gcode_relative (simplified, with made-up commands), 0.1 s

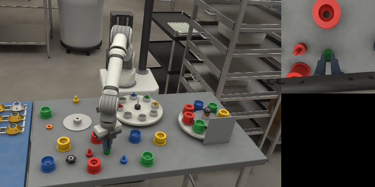R 683 -174 36, 0 0 -100, -41 91 0, 11. Base. Camera 1642 -316 912, -82 23 -52, 21 97 10

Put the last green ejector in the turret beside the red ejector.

G91 G1 X-3.7 Y2.2 Z6.6 A0.0 B0.0 C0.0 S0.1
